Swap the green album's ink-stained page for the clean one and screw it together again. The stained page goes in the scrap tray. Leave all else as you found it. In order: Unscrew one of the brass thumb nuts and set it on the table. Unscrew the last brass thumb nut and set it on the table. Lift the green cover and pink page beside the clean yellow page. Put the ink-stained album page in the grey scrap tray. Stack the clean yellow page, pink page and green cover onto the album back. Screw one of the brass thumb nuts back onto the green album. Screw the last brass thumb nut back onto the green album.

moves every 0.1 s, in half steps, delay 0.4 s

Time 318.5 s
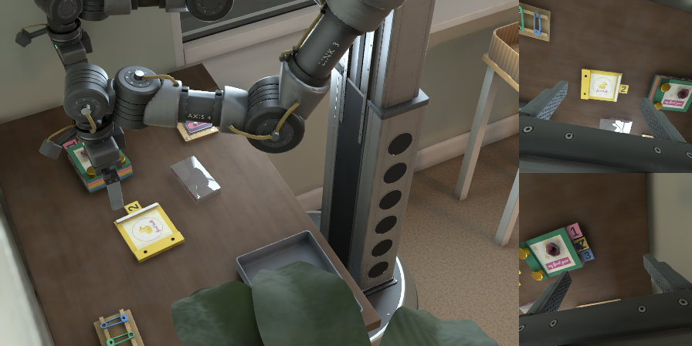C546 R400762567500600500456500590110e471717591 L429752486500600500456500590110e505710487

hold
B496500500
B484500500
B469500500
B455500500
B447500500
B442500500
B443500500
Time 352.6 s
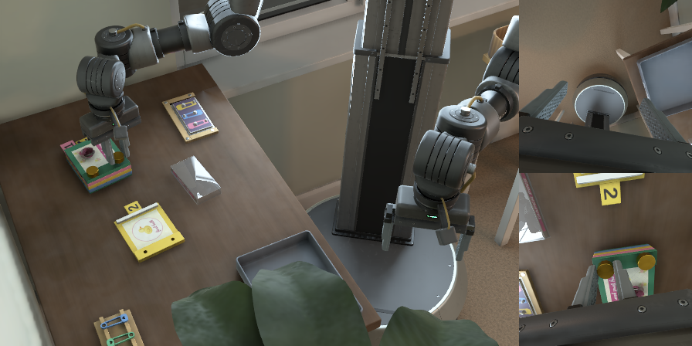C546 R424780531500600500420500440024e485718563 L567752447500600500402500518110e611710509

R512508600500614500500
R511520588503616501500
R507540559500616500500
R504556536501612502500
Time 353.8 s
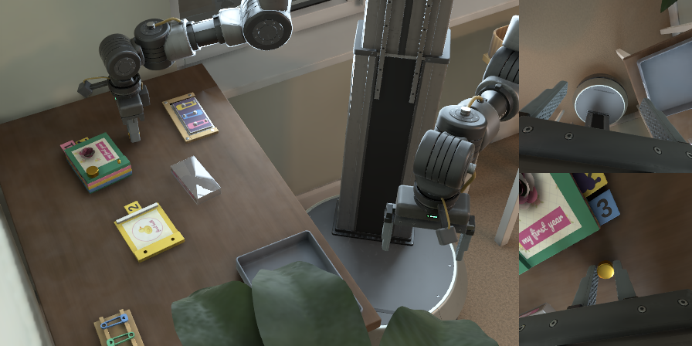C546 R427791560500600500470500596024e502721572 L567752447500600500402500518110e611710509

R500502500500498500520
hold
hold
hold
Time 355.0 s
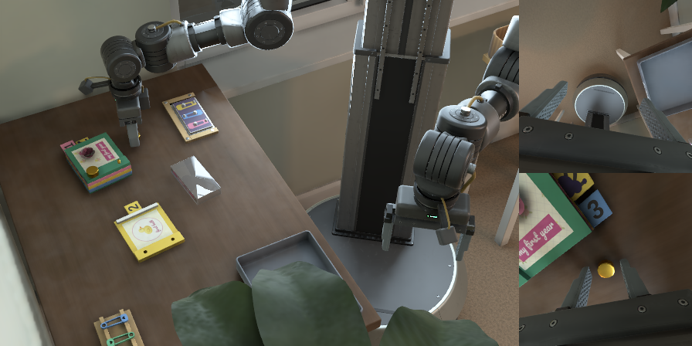C546 R427791559499600500483500599044e502721572 L567752447500600500402500518110e611710509

R480464458500608500500
R471480436500608500500
R464494418500608500500
R458502406500610500500
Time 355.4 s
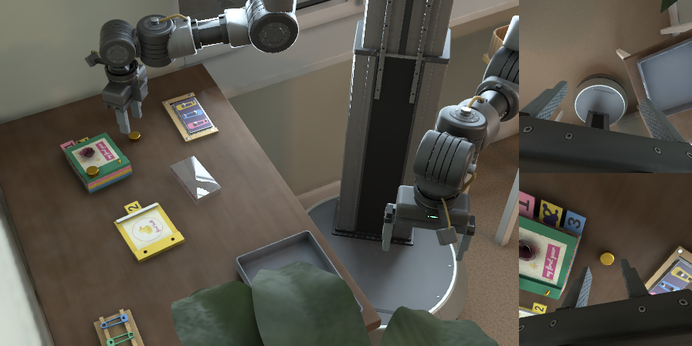C546 R427780559500600500543500590044e504721570 L567752447500600500402500518110e611710509

R457502404500608500500
R458502406500604500500
R461502413498596501500
R471502433498576501500
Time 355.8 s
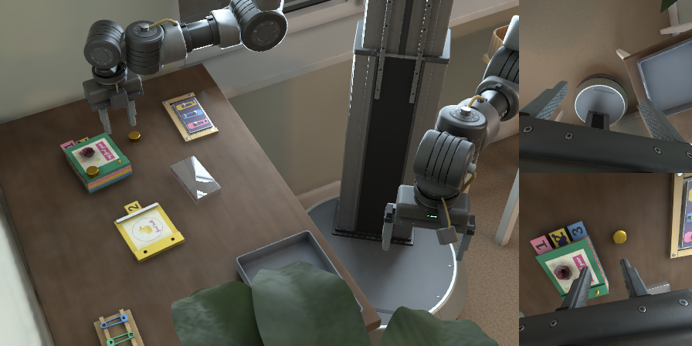C546 R422775548500600500593500538044e495720569 L567752447500600500402500518110e611710509

R481500455500550500500
R491500479500524500500
R496498493e499500498
hold
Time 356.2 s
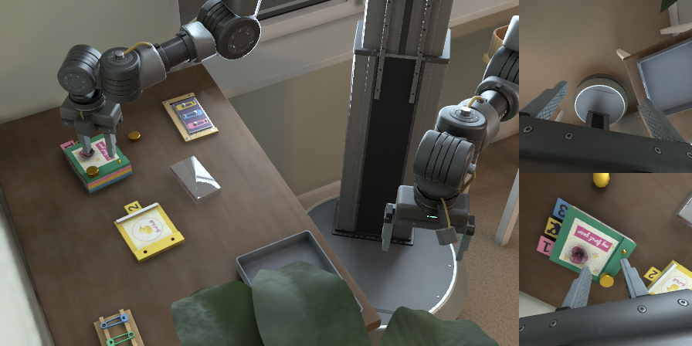C546 R414776529500600500595500469044e482717558 L567752447500600500402500518110e611710509

R501498502500500500500
hold
hold
R499502498500512500500
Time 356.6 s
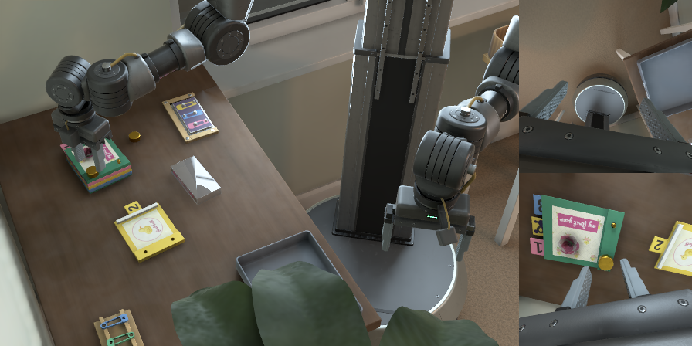C546 R411776523500600500585500447044e478715552 L567752447500600500402500518110e611710509

R499504498500528500500
R501506497500554500500
R502508499500574500500
R501514497500578500500
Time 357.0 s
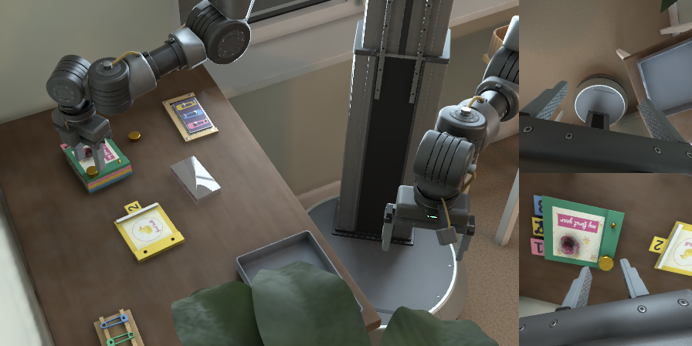C546 R411776523500600500585500447044e478715552 L567752447500600500402500518110e611710509

R501518497500570500500
R500520500500548500500
R500516500501526502470
R501510502
